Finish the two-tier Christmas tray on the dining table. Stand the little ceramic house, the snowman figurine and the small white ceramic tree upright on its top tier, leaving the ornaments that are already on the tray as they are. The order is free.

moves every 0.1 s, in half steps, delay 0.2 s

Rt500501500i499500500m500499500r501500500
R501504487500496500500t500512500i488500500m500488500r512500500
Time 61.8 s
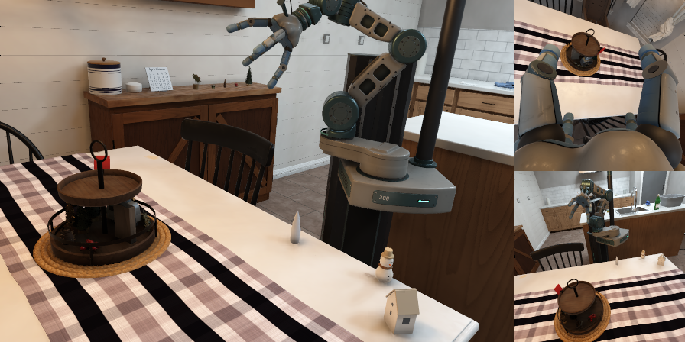C520 R498519539425560472484524596160t500407658i593500658m500593658r407500658e610507557

R503508470500488498500
R506516447499480496500t500511499i489500499m500489499r511500499
R507524428501474494500t500511499i490500499m500490499r510500499
R513532410501470494500t500511500i489500500m500489500r511500500
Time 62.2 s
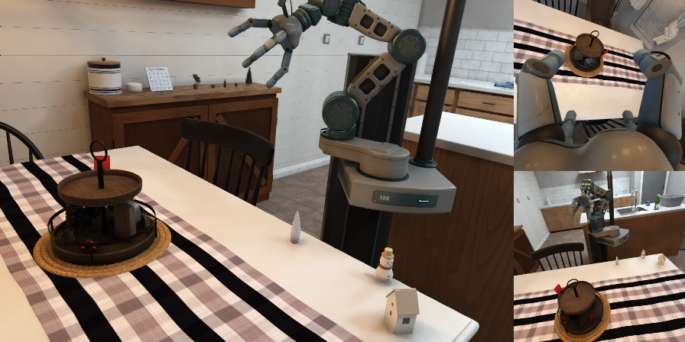C520 R498520535427560468479525595146t500418658i583500658m500583658r417500658e610507558

R517536401502466491500t500512500i488500500m500488500r512500500
R523540398502464491500t500513500i488500500m500488500r512500500
R525544397502464491500t500512500i488500500m500488500r512500500
R527544399501464494500t500510500i488500500m500488500r512500500
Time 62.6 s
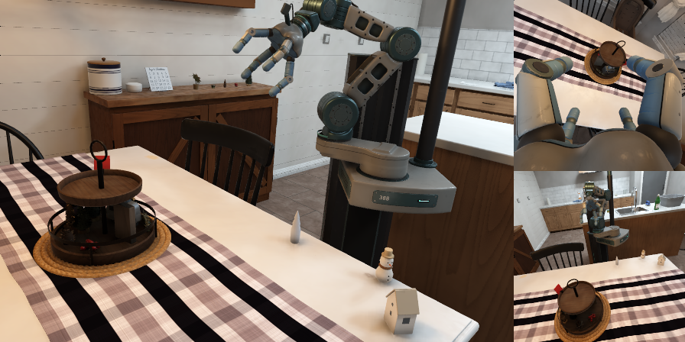C520 R501527516439565454460525588119t500432657i570500658m500570658r430500658e606506560

R531544400502466493500t500505500i495500500m500495500r505500500
R534546401503468495500t500503500i495500500m500495500r505500500
R536548403503468495500t500503500i495500500m500495500r505500500
R539550404505468495500t500509499i486500499m500486499r514500499
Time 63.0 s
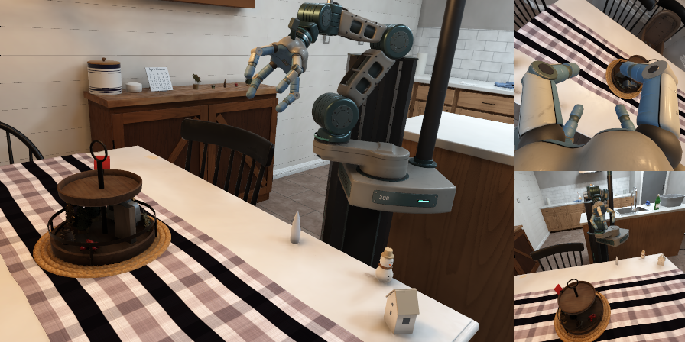C520 R508537494456568442441526576097t500443657i559500658m500559658r441500658e599504561

R541550408505468495500t500504500i495500500m500495500r505500500
R543552407505468495500t500498500i502500500m500502500r498500500
R546550409503470497500
R548552410503470497500
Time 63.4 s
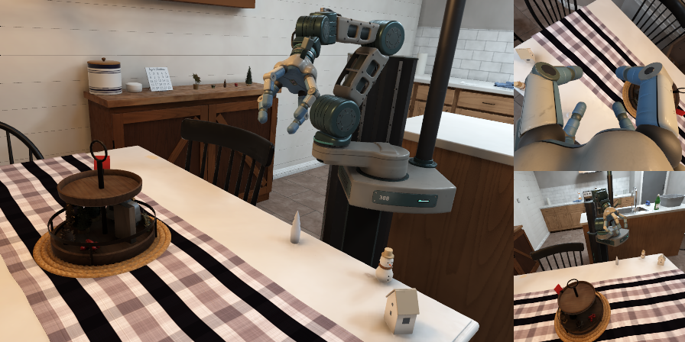C520 R517548474473572436426526561082t500449657i550500657m500550657r450500657e591502558

R551552414505470497500
R554554415505470497500
R556554417506472499500
R558556418506472499500
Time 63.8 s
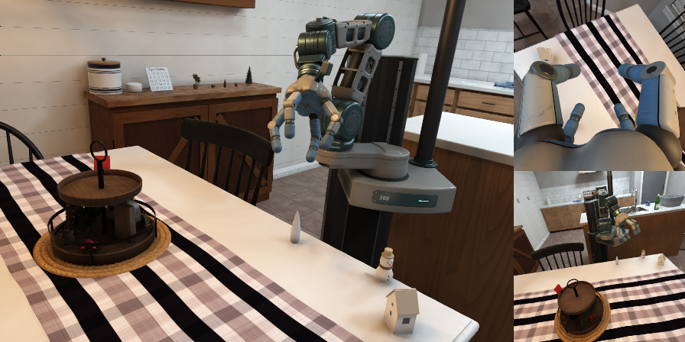C520 R527559455489575435414526545091t500445657i555500657m500555657r445500657e582498551

R561556421506472499500
R562556423506470501500
R565556427504470501500
R569558430504472501500
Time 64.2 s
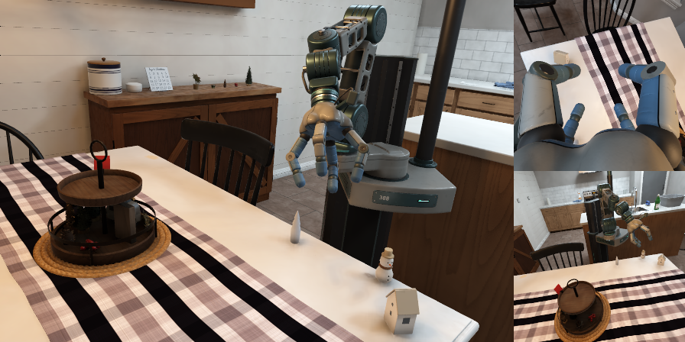C520 R540571438503578438407526527091t500445657i555500657m500555657r445500657e572494537

R572558433506472501500
R573560435506470501500
R576562440507470502500
R572556450505474503500
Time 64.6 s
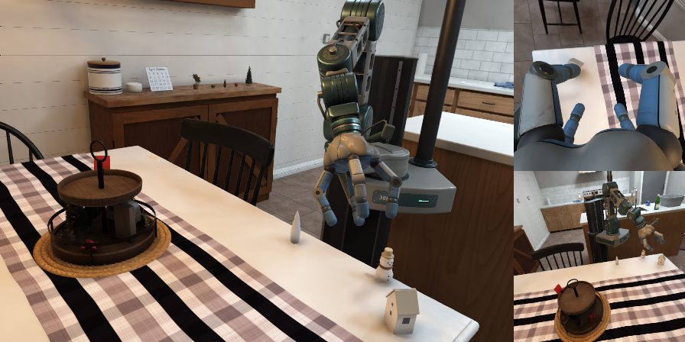C520 R555584424516581444403524508091t500445657i555500657m500555657r445500657e566492519

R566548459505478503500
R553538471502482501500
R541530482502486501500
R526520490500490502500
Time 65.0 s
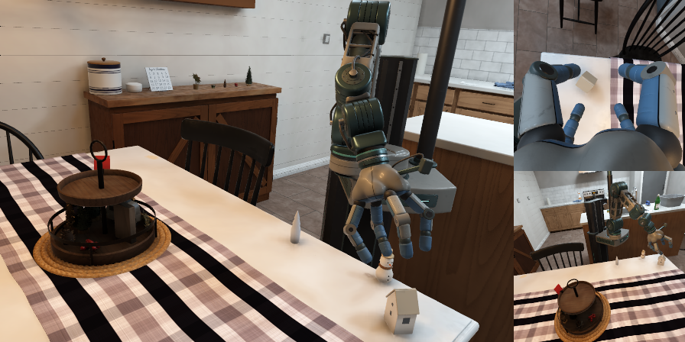C520 R570595414524584451403522491091t500445657i555500657m500555657r445500657e564494500

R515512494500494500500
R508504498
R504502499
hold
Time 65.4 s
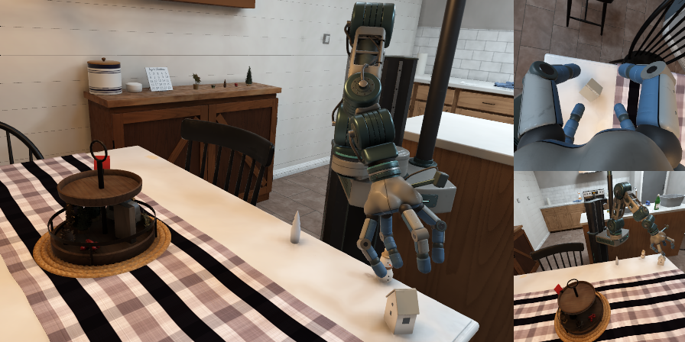C520 R575599411527584453404522484091t500445657i555500657m500555657r445500657e565495493

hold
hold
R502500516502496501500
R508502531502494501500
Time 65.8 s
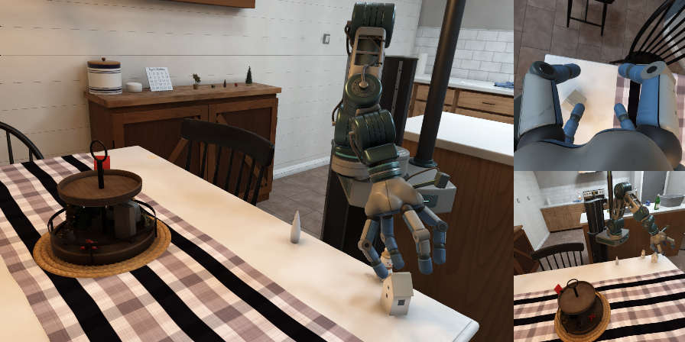C520 R576599411527584453404522484091t500445657i555500657m500555657r445500657e565495493

R508506535502492500500
R507512529
R504514517500496500500
R502510510
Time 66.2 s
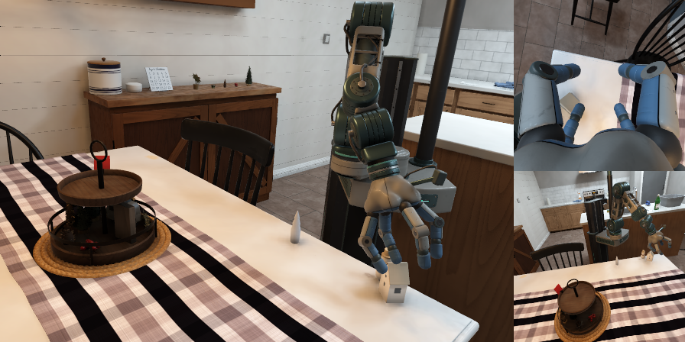C520 R577600417528585455404522481091t500445657i555500657m500555657r445500657e565495496

R501506504
hold
hold
hold
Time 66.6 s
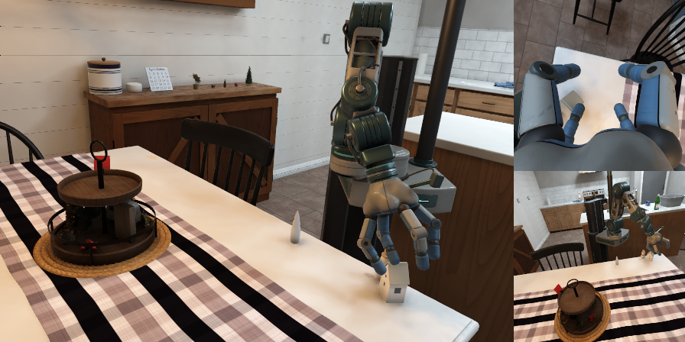C520 R578602419529585456405522479091t500445657i555500657m500555657r445500657e564495496

R500488508501506498500t500512500i488500500m500488500r512500500
R502478516501512498500e503492536
R503478528501518498500t500511500i488500500m500488500r512500500e504492552
R503482536503524495500t500507498i488500497m500488497r512500497e506492558
R506488542502530493500t500502500i497500500m500497500r503500500e507492564
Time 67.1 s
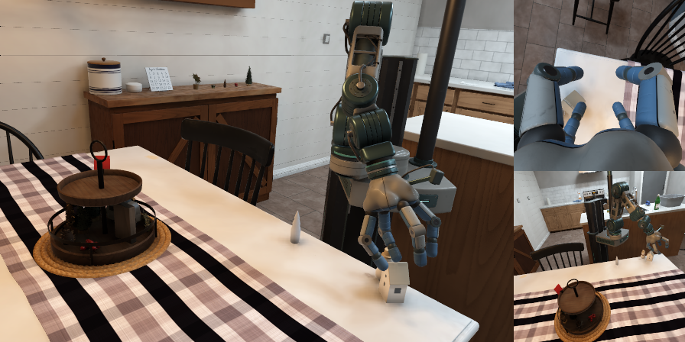C520 R578600420528585455404523484075t500454657i548500658m500548658r452500658e565494499

R507490548502532493500t500509498i486500496m500486496r514500496e504494567
R506494550502534493500t500498501i501500501m500501501r499500501e494496567
R505496548502534493500t500498501i503500501m500503501r497500501e483498564
R505498548502534493500r493500502e479500559
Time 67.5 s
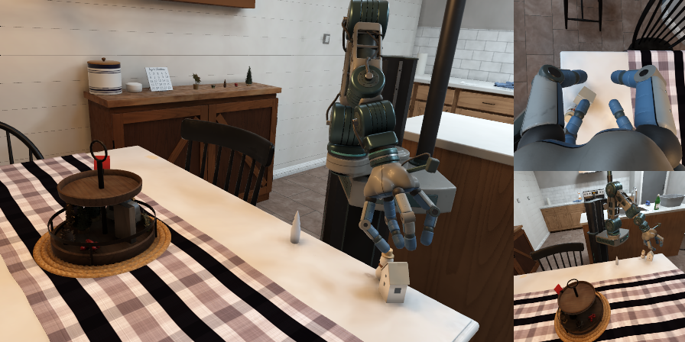C520 R579597429522584451404527504058t500461656i538500656m500538656r462500656e566492513

R506500550501534494500
R508504550500534492500
R509508547500532492500
R508512543501528494500
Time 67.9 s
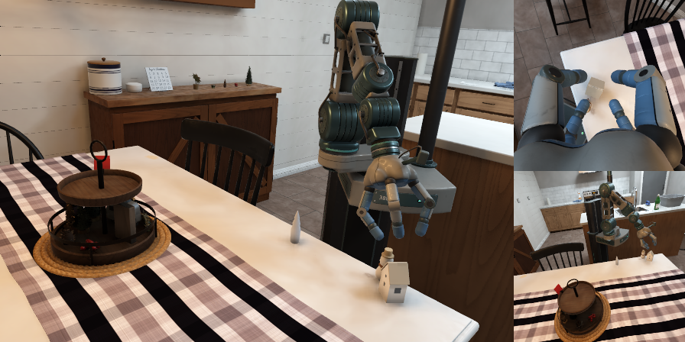C520 R579597439513584448409531528063t500459657i540500657m500540657r459500657e562492525

R507514537501524496500
R505516528501518496500
R503518520501514496500
R502516510
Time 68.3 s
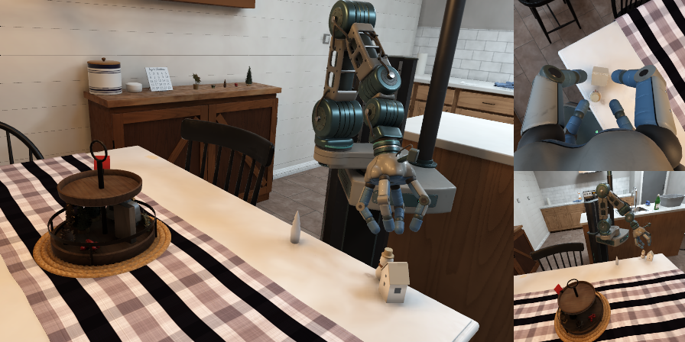C520 R580599448505584445419535546063t500459657i541500657m500541657r459500657e562492531

R501512504500502500500
R500506502e510504500
Re509504504
hold
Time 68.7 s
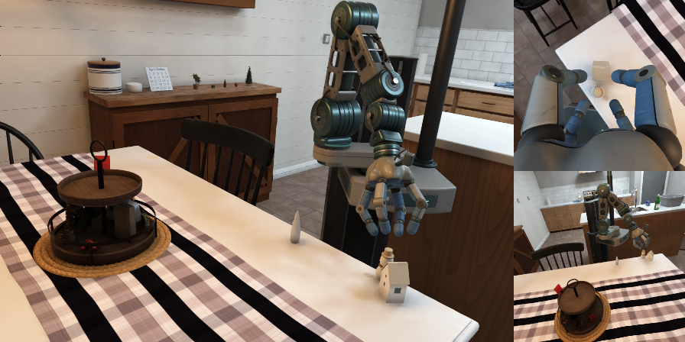C520 R581602451503584445423537551063t500459657i541500657m500541657r459500657e563493531

R501500498
hold
hold
hold
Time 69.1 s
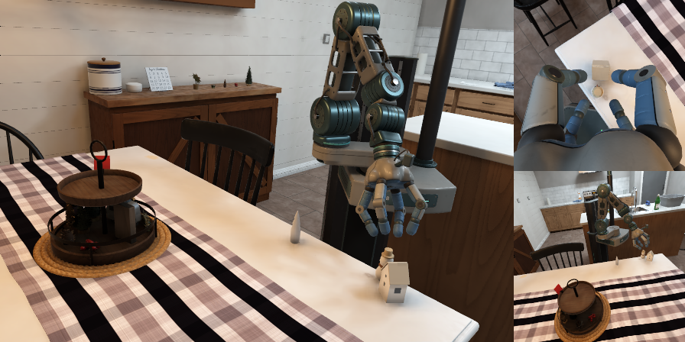C520 R581602451503584445422537551063t500459657i541500657m500541657r459500657e565493531

R500516500t500505500i496500500m500496500r505500500
R500534502500502500500e517512477
R502556501t500505500i495500500m500495500r505500500e528522462
R502570501t500502499i496500499m500496499r504500499e533534451
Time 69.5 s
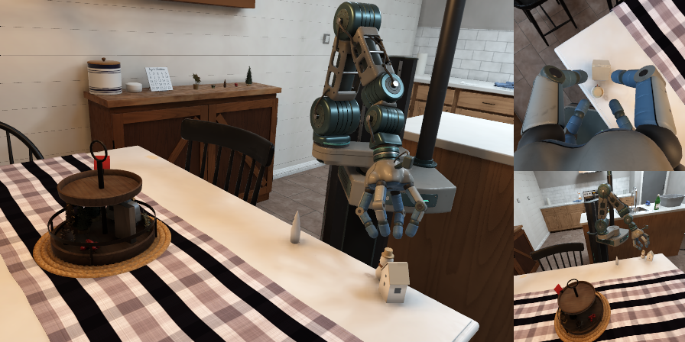C520 R581604451503584445422537552059t500461657i539500657m500539657r461500657e565493530

R502566501t500505499i491500498m500491498r508500498e528532452
R500552500t500500501i499500500m500499500r501500500e519530460
R500536500500500498500t500499501r498500501
R500526500
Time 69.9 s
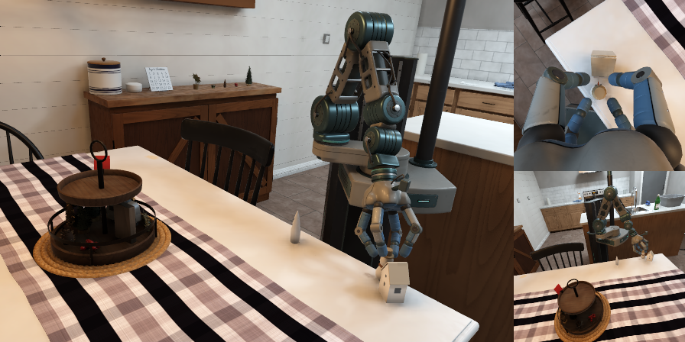C520 R581618451503584445423536552047t500466657i532500656m500532656r467500656e571499521

R498514500i502500501m500502501
hold
R500502502
hold
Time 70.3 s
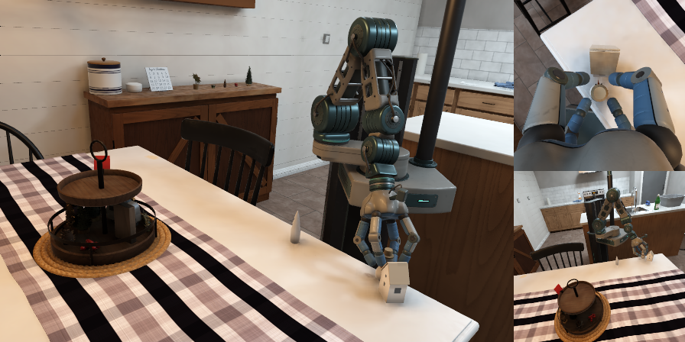C520 R581622451503584445423537552051t500464658i535500657m500535657r465500658e572502516

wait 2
Rt500506500i495500500m500495500r505500500
hold
Rt500506500i495500500m500495500r505500500
Rt500506500i495500500m500495500r505500500
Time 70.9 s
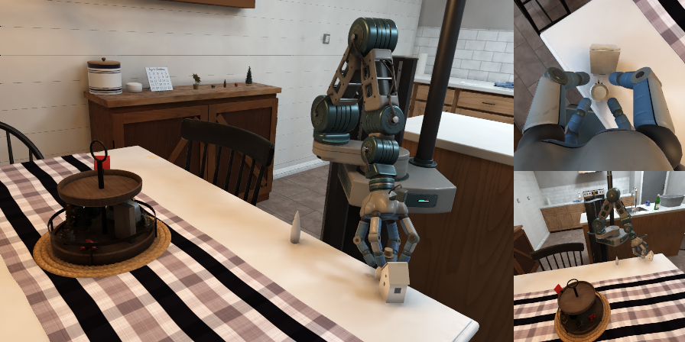C520 R581622451503584445423537552050t500466658i535500658m500535658r465500658e573502516

Rt500506500i495500500m500495500r505500500
Rt500506500i495500500m500495500r505500500
Rt500506500i495500500m500495500r505500500
Rt500506500i495500500m500495500r505500500
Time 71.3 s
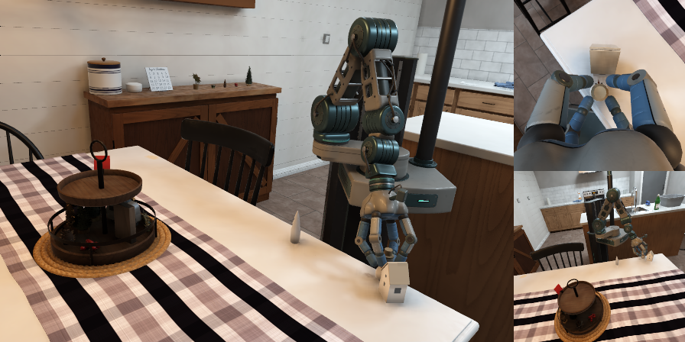C520 R581622451503584445423537552035t500474658i528500658m500528658r472500658e573502516

Rt500506500i495500500m500495500r505500500
Rt500501500i499500500m500499500r505500500
Rt500504498i496500498m500496498r503500498
Rt500507496i491500496m500491496r507500496
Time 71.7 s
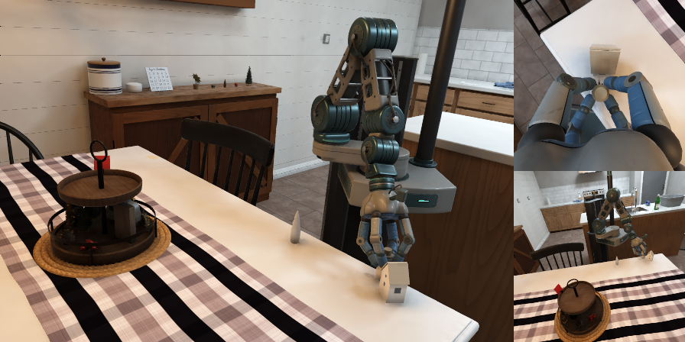C520 R581622451503584445423537552026t500480659i524500658m500524658r477500658e573502516

Rt500509495i488500494m500487494r511500494
Rt500506497i491500496m500489495r508500496
hold
Ri493500497r507500497
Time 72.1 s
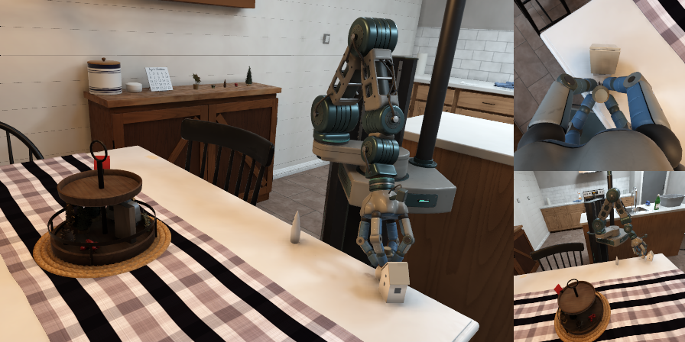C520 R581622451503584445423537552023t500482657i522500657m500524658r478500657e573502516

hold
hold
R498486500
R494470501
R483452504500504500500
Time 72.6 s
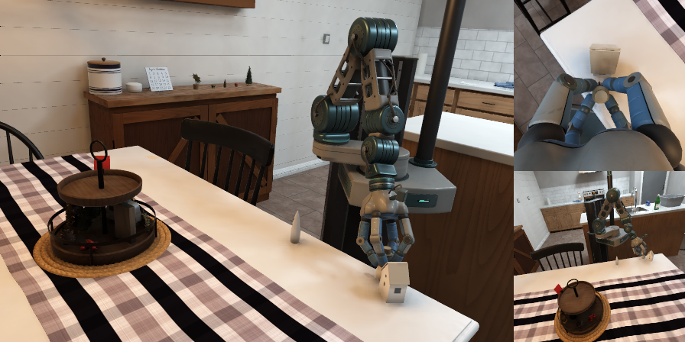C520 R581622451503584445423537552023t500482657i521500657m500524658r479500657e573502516

R467440510500506500500
R446432515500510500500t500506498i492501497m500488495r508501497e473474583
R429430519500514500500i491501496m500486494r509501496e475478591
R419434524502516500500t500507497i490501495m500485493r511501495e479482585
